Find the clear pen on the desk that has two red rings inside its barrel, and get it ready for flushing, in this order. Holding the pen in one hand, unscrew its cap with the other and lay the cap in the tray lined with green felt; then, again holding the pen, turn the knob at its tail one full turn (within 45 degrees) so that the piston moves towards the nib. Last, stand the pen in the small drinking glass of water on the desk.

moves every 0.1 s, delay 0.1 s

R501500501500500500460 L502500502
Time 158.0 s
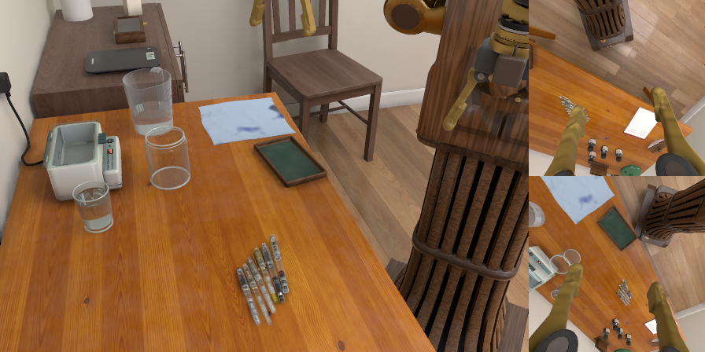C536 R510582480501600501586499448100e584505485 L581593399500600500586500448100e649511430

R501503499500499500460
R501509494500498500460
R501520485500495500460 L501499501
R500533475500492500465
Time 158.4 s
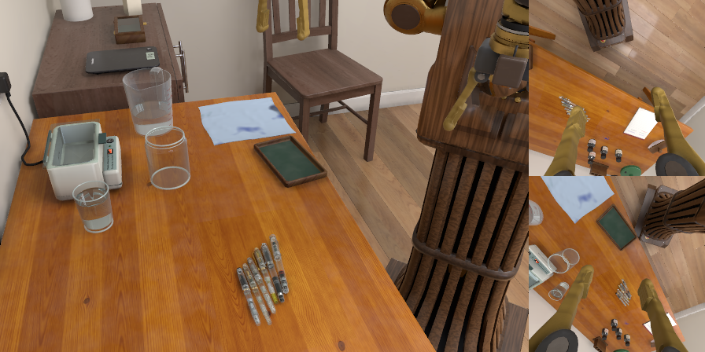C536 R510584479501600501586499450062e584505484 L581593400500600500586500448100e649511430

R500544467500489500500
R500551461499487500500e472520467
R500555459499486501500
R500557457499486501500
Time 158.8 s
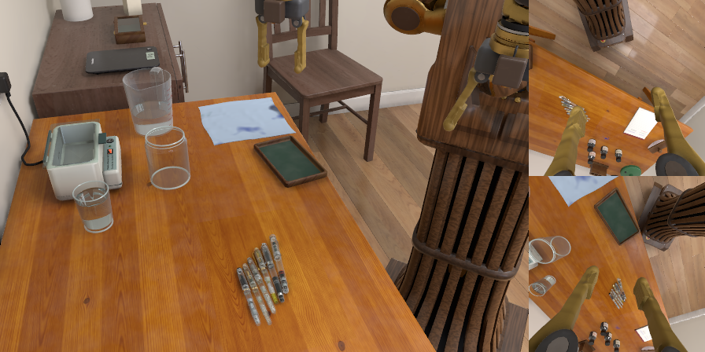C536 R509598468501600501592499460050e579508479 L581593399500600500586500448100e649511430

R500558457499486501500e463526469
R500558456499485500500e459528472
R501557456498485500500e460533470
R501557456498485500500
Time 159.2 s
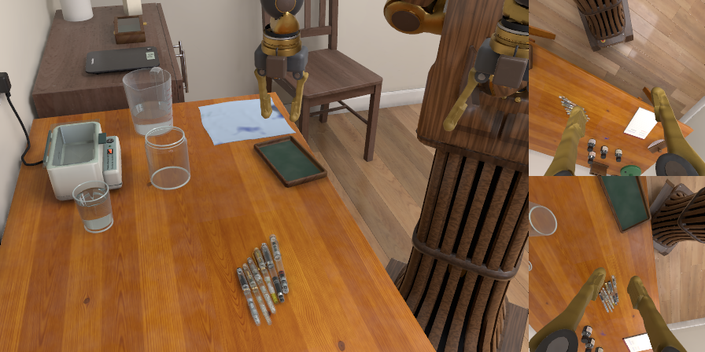C536 R509616454501600502597499476036e570514471 L581593399500600500586500448100e649511430

R501557455498486501500
R500558455499486501500
R500559456499486501500
R500559457499485501500
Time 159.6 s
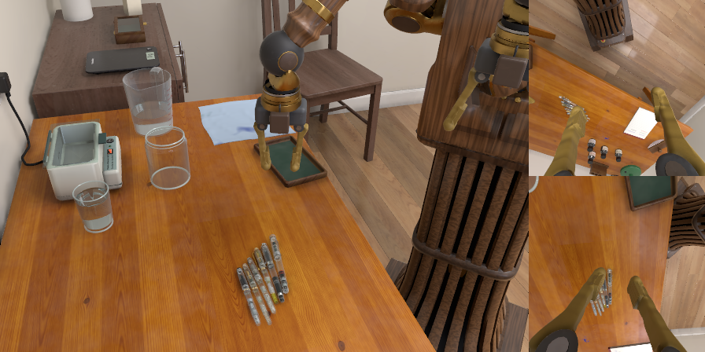C536 R509635439501600501600499492036e561524463 L581593399500600500586500448100e649511430

R500559460498486501500
R501557463498486501500e480563469
R500549470498488501500e485559474
R501537477499491500500
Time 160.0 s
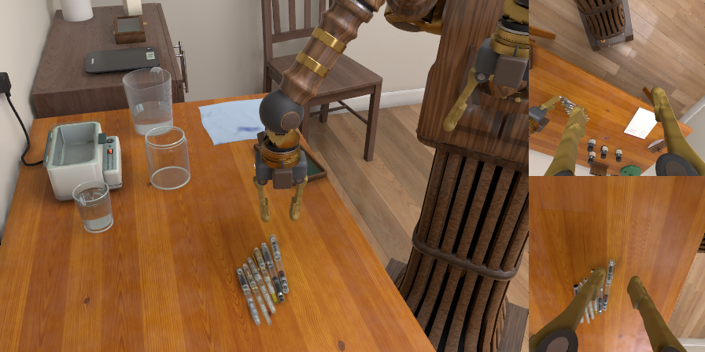C536 R508654426501600501600499507036e554538454 L581593399500600500586500448100e649511430

R501523486499494500500
hold
R500504498
R500501501
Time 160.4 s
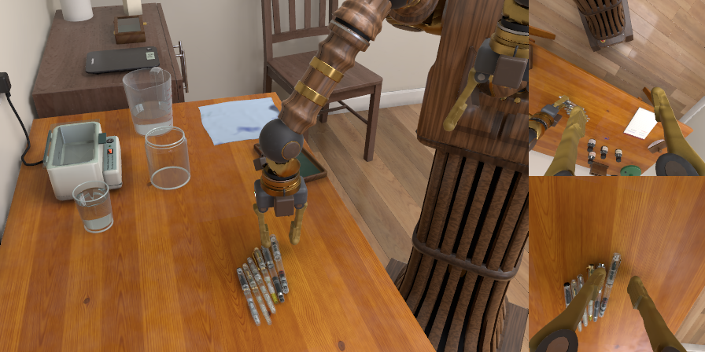C536 R508662421501600501599499514036e552548450 L581593399500600500586500448100e649511430

hold
hold
hold
hold
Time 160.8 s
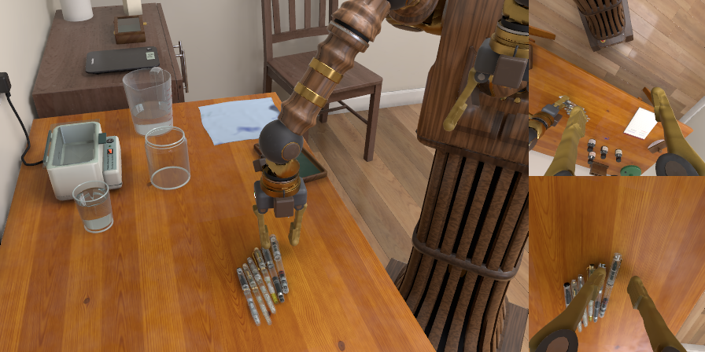C536 R508662421501600500599499514036e552548450 L581593399500600500586500448100e649511430

hold
R502498503
hold
hold
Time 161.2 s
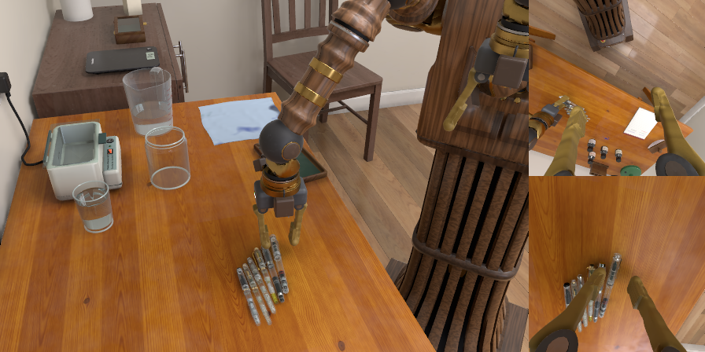C536 R508662421501600500599499514036e552548450 L581593399500600500586500448100e649511430

hold
hold
R499501512
R498504521
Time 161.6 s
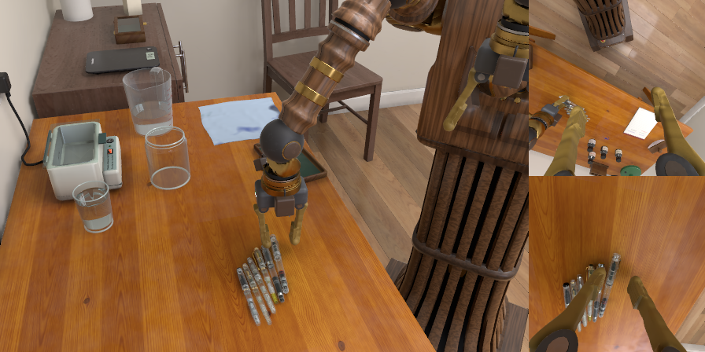C536 R508662421501600500599499514036e552548450 L581593399500600500586500448100e649511430

R497506525499499501500
R497507521
R498509513
R500512507
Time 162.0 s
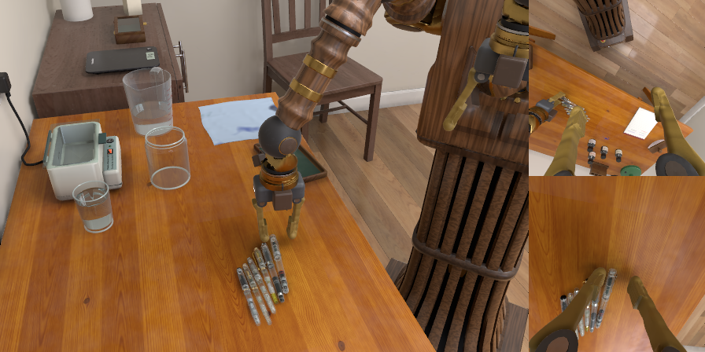C536 R507664428500600499599500515036e549546453 L581593399500600500586500448100e649511430

R501510504
hold
R505501503
R510500504
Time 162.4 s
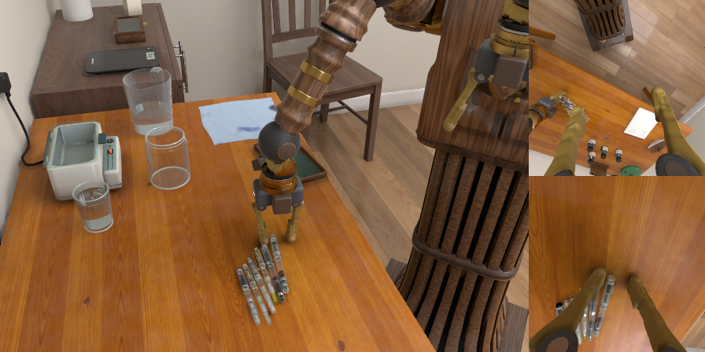C536 R507667429500600500599500515036e547548453 L581593399500600500586500448100e649511430

R514499504
R515499504
R512499501
R508499497
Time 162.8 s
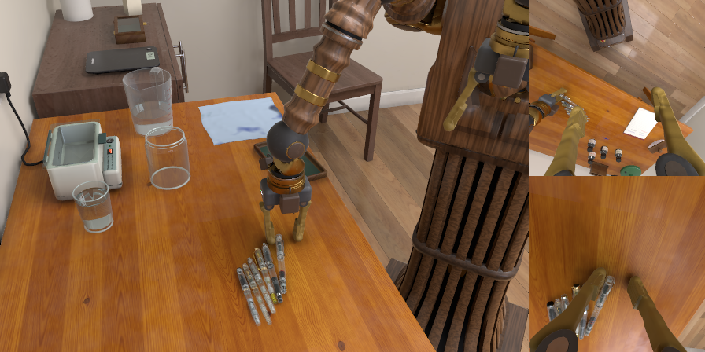C536 R511667429500600500599500515036e548547453 L581593399500600500586500449100e649511430

R505499490
R503499483
R504499478
R504499477
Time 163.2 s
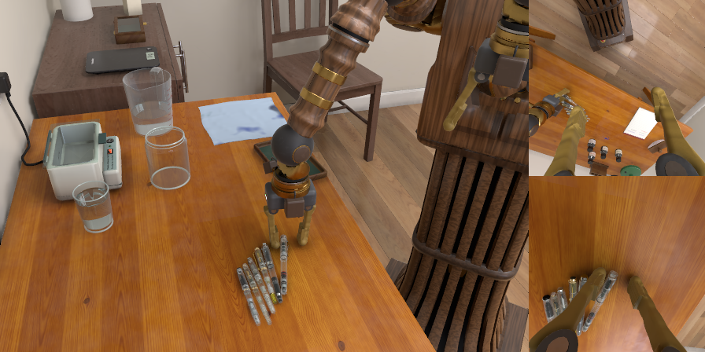C536 R513667425500600500599500515036e550547451 L581593399500600500586500448100e649511430

R505500476
R505499476
R504499476
R504499478
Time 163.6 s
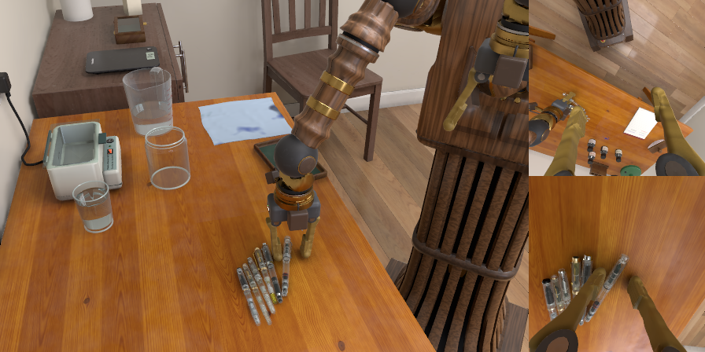C536 R514667417500600500599500515036e554551448 L581593399500600500586500448100e649511430

R503499484
hold
hold
hold
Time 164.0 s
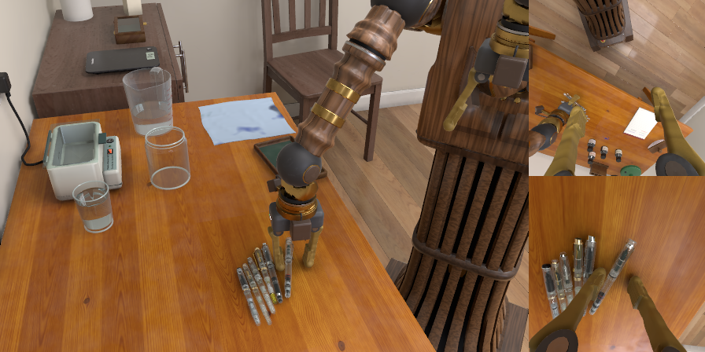C536 R514667412500600500599500515036e556554446 L581593399500600500586500448100e649511430

hold
hold
R501499501
R501499500
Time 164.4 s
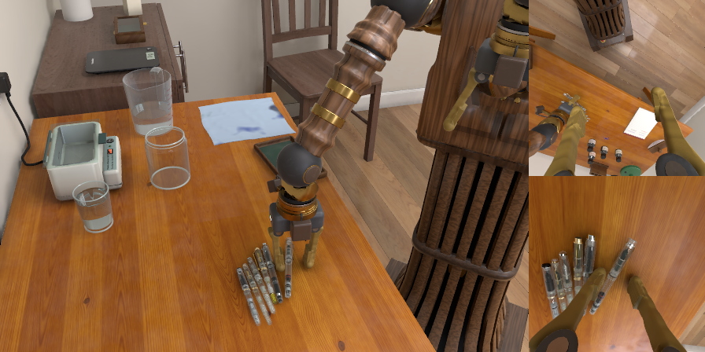C536 R514667412500600500599500515036e556554446 L581593399500600500586500448100e649511430

R501500498
R502500498
R501501499
R501502500
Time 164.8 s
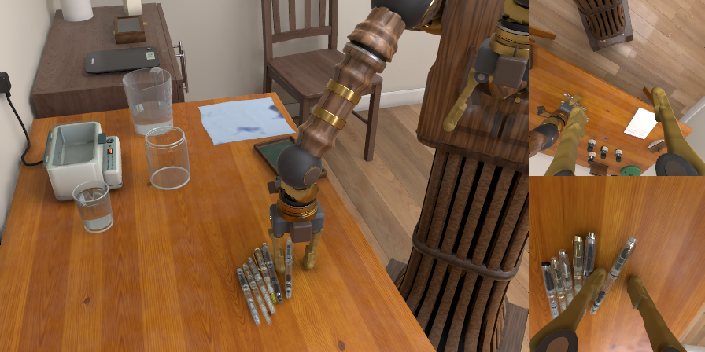C536 R515668411500600500599500515036e556554446 L581593399500600500586500448100e649511430

R501499502 L502500502
R501499501
L501500501
hold
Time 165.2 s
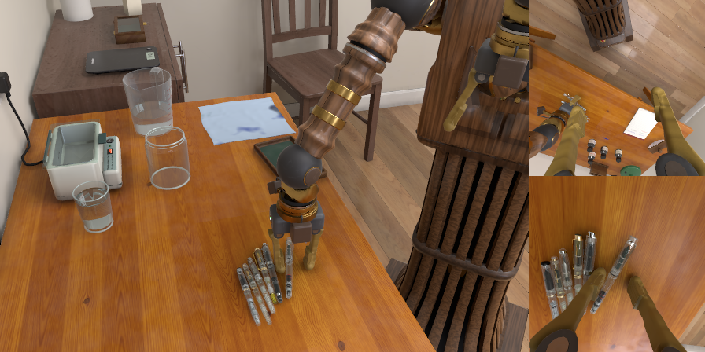C536 R515668411500600500599500515036e556555446 L581593399500600500586500448100e650511430

hold
R501499502
R501499501500500500464
hold
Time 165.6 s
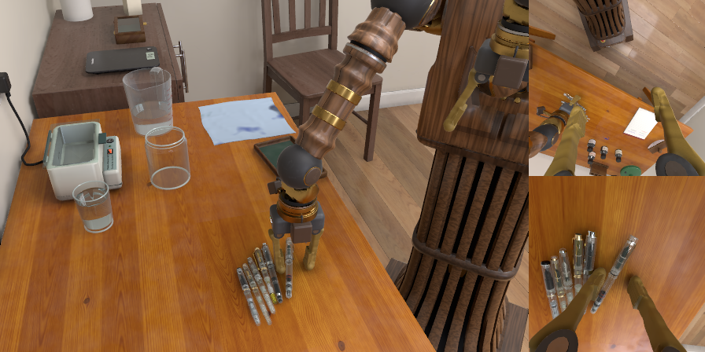C536 R515668411500600500599500515036e556555446 L581593399500600500586500449100e649511430

hold
hold
R501499502
hold
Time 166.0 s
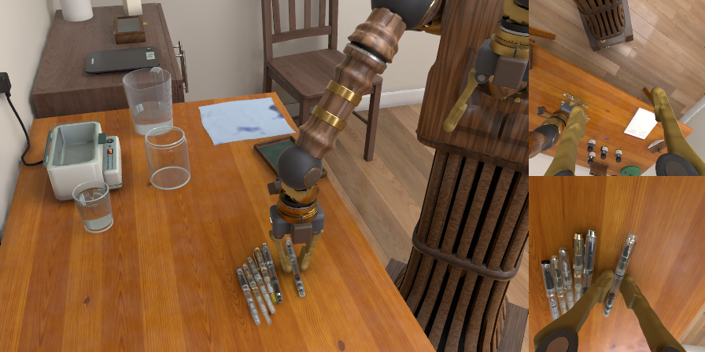C536 R515668410500600500599500515012e556555446 L581593399500600500586500448100e649511430

hold
hold
hold
hold
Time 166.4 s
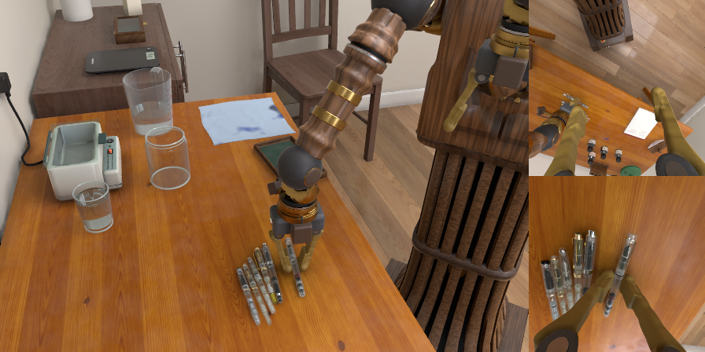C536 R515668410500600500599500515012e556555446 L581593399500600500586500448100e649511430

R501495502 L497501501501500502460
R501490502 L491504501503501504460
R502480501498502498500 L480509500505501508460
R504469501497505495500 L470513499508502511500
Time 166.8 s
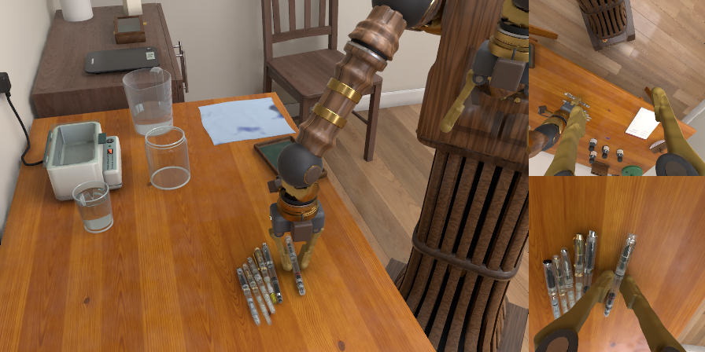C536 R515666410500600500599500515012e556554446 L579594399498600501585502448100e649512429

R508457501493511488500 L461517498510502515500
R514448501490517481500 L456519497511502517500
R521442500487524472500e467473529 L454520497512502518460
R528440500486528465500e463476534 L454521498512502519460
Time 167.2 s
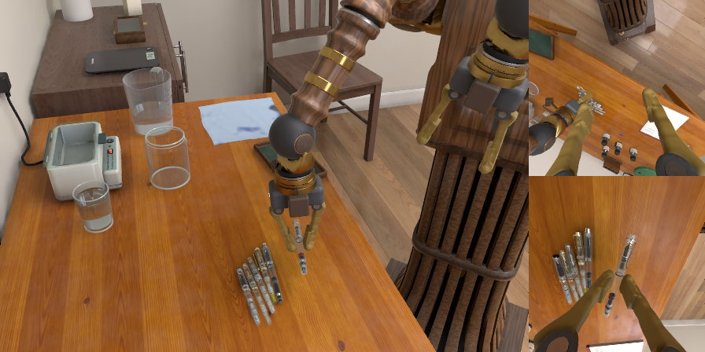C536 R517653410512599491599488503012e554544451 L567599398483598513582521447067e646518421

R536442499487530460500 L454523499512502519471
R543445500488529457500 L456525501511502519500
R549450500491527456500 L460526504510502518500
R549456500493524457500 L465527506509501516500
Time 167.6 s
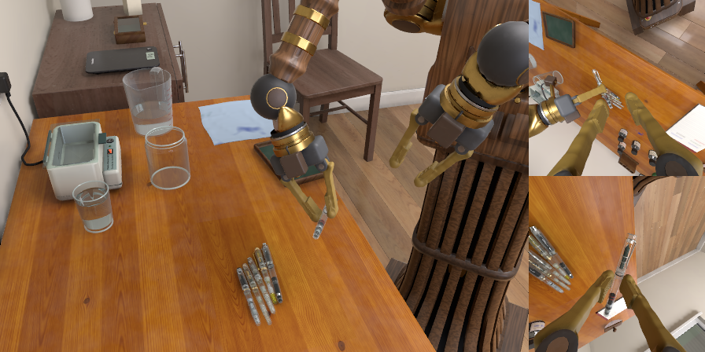C536 R529635410544584468582448477012e544532465 L552607398466590526575543449028e642529410

R542465500495518464500 L472526508507501513500
R531474501497513473500e481511507 L478525509505500509500
R519484501498507483500 L483523510
L487521510
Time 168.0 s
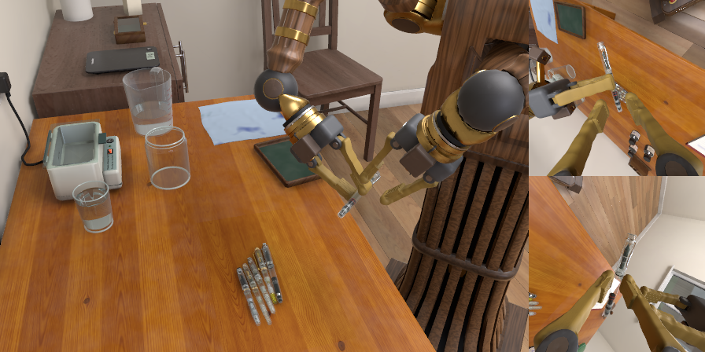C536 R541625409564561453551421467012e535529475 L542616400455583533568556453028e638540403

L489519510500500501500
L491518510
L493514508
L496510506
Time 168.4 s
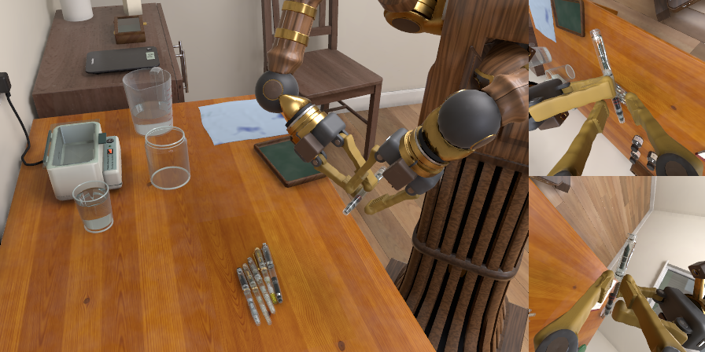C536 R543624409566557452546418467012e534530476 L538622402454582534567557453028e634546403

L498505505
hold
hold
hold
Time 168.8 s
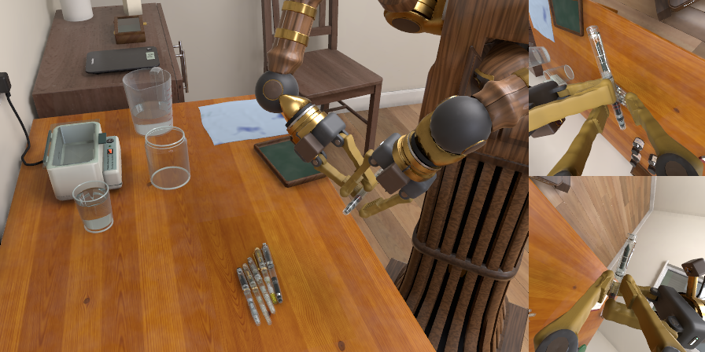C536 R543624409566557452546418467012e534530476 L537624403454582534567557453028e632548404

hold
hold
hold
L503499502
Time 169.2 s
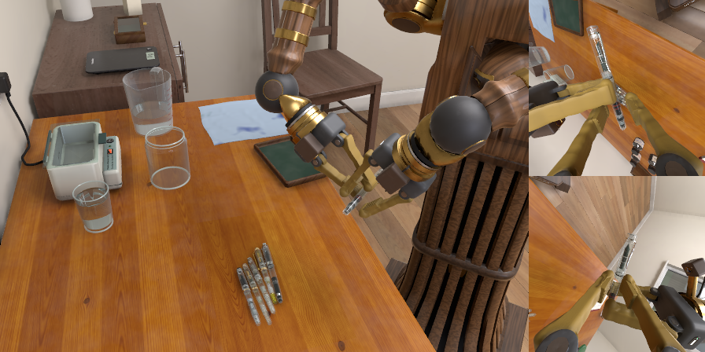C536 R543624409566557452546418466012e534530476 L537624403454582534567557453028e632548404

hold
L503498502
hold
hold
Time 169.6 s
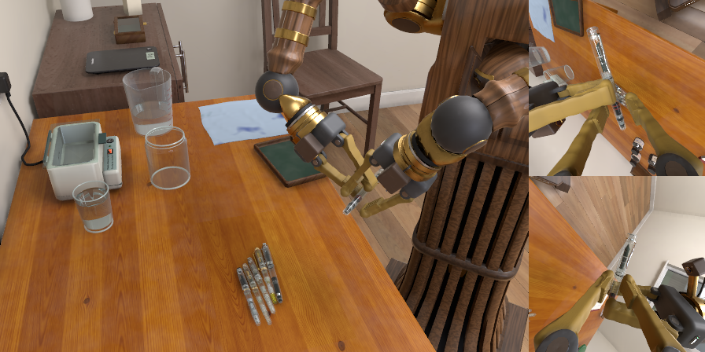C536 R543624409566557452546418466012e534530476 L537624403454582534567557453028e632547404

hold
L502499502500500500472
hold
hold
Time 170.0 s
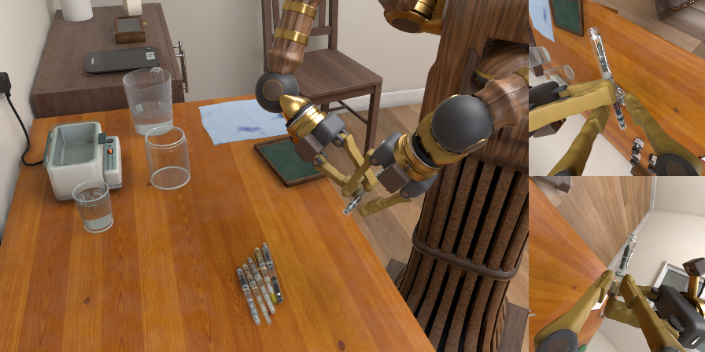C536 R543624409566557452546418467012e534530476 L537624404454582534567557453018e632547404

hold
hold
hold
hold
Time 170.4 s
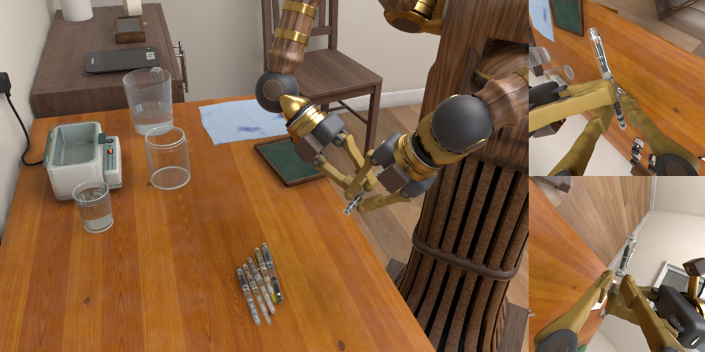C536 R543624409566557452546418467012e534530476 L537624404454582534567557453011e632547404

hold
R500499502500500500516
hold
hold
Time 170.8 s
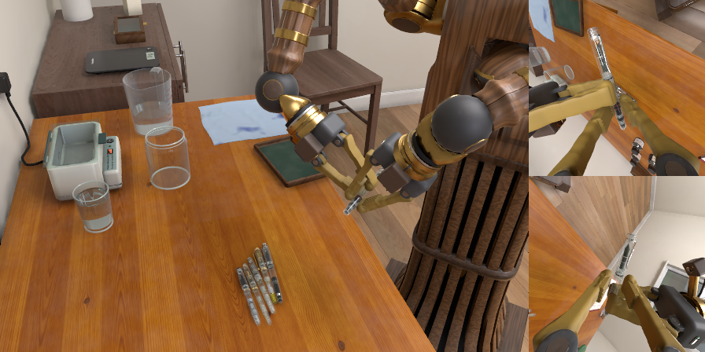C536 R543624409566557452546418466025e534530476 L537624404454582534567557453011e632547404

hold
R499498503
R495494506
R488488510502502499500
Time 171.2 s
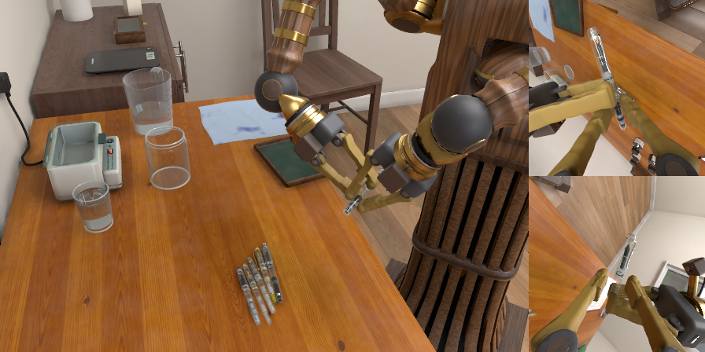C536 R542623409566557452546418466028e534530476 L537624404454582534567557453011e632547404

R479481515505505497500
R472476518511509493500 L502499502501498500500
R468474519518515487500 L501499502503494498500
R466474518524521482500e500506493 L501500502507486495500
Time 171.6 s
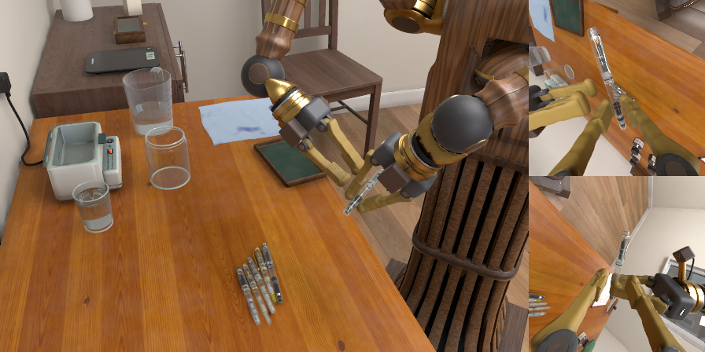C536 R535618414566558452540419458028e534527480 L537624404454582534568557454011e632547404

R466474516528525479500e500508489 L501499502513478491500
R467475514531527478500 L502499502517469487500
R467476511532527477500 L502499502521463485500
R470480508534529475500 L502499502523459483500
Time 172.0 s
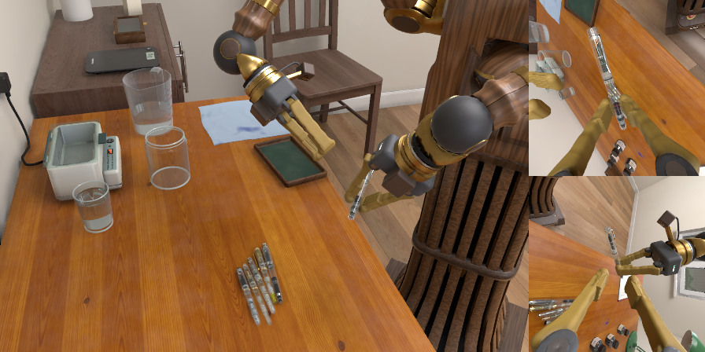C536 R524609418566557451506431428028e535525481 L537624403454582534582554481011e631546405

R475484504537531473500 L502499502524458483500
R484490501540534471500e498522477 L502499502524457482500
R492495500543536469500e501522474 L502498502524457482500
R498498500545538468500e503521474 L502499502524458483500
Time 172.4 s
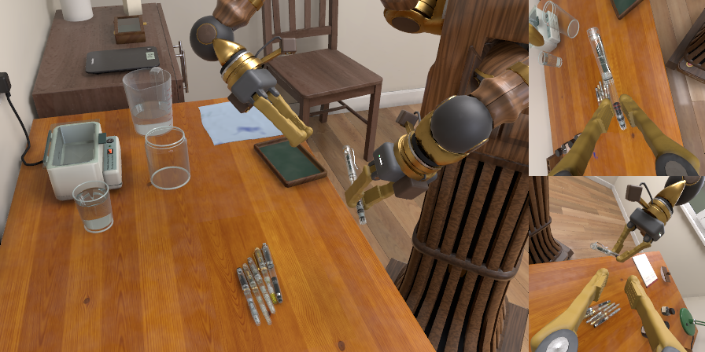C536 R516605419567557452462471412028e536527478 L537624404454582534587535534011e629544409

R501499500546539467500 L502499502522460484500
R503500500547540466500 L502499501519466487500e492517497
R503501500547540466500 L502499502514474490500
R503501500547541466500 L502499501509483493500
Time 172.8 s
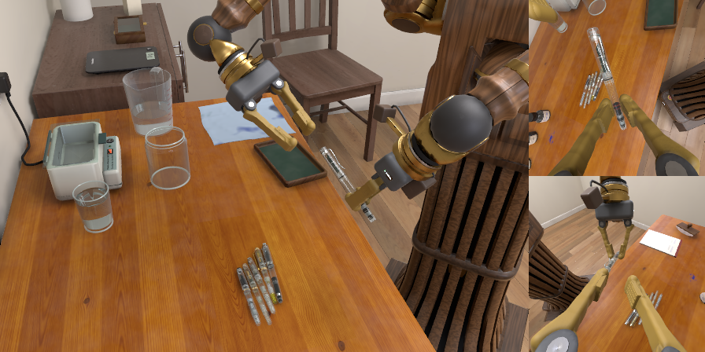C536 R516605419567557452428533438028e539529473 L537624404454582534568508573011e628543412

R503501500547540467500e503520479 L502499501505491496500
R503500501547540467500
R504501500547540466500 L502499502
R504501500547540466500
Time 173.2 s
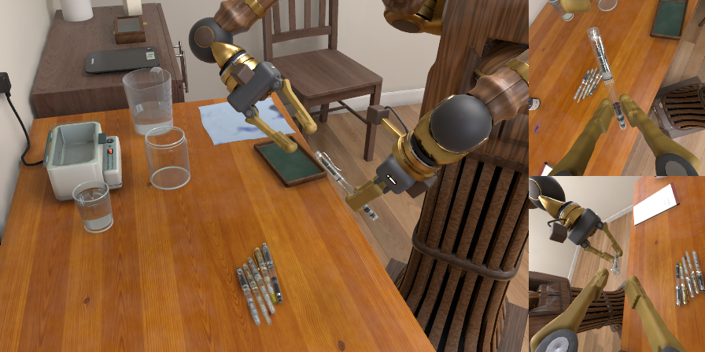C536 R516605419567557452436577500028e542530468 L537624404454582534559500580011e628543412

R503501500547540466500e500520483
R504502499544537469500
R507504498539532473500
R510507495530525479500
